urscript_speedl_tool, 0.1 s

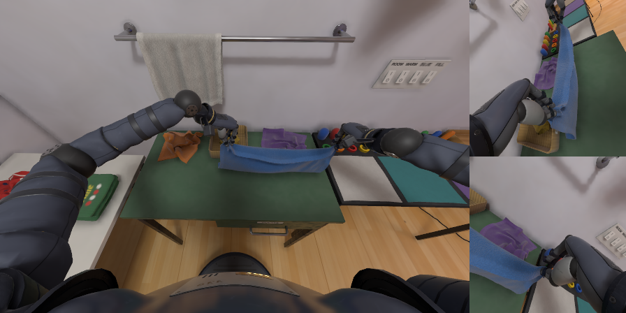R 388 441 406, 1 97 24, 2 -24 97, 0, tips 14 35 124, 22 50 126, 5 48 126, -13 47 122, -28 49 109. L -22 441 414, 3 100 2, -89 3 -45, 0, tips 19 -38 126, 23 -54 127, 5 -51 127, -13 -47 122, -28 -49 109. Base. Head 0 52. Camera 1457, 0 79 62, 100 0 0

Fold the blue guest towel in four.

speedl(in_tool([0.000, 0.000, 0.000, 0.00, 0.00, 0.00]), a=5) # right
rq_move(255) # right
set_thumb([0.000, 0.000, 0.000]) # right
set_index([0.000, 0.000, 0.000]) # right
set_middle([0.000, 0.000, 0.000]) # right
set_ring([0.000, 0.000, 0.000]) # right
set_little([0.000, 0.000, 0.000]) # right
speedl(in_tool([0.000, 0.000, 0.000, 0.00, 0.00, 0.00]), a=5) # left
rq_move(255) # left
set_thumb([0.000, 0.000, 0.000]) # left
set_index([0.000, 0.000, 0.000]) # left
set_middle([0.000, 0.000, 0.000]) # left
set_ring([0.000, 0.000, 0.000]) # left
set_little([0.000, 0.000, 0.000]) # left
set_base([0.000, 0.000, 0.00])
set_head([0.00, 0.00])
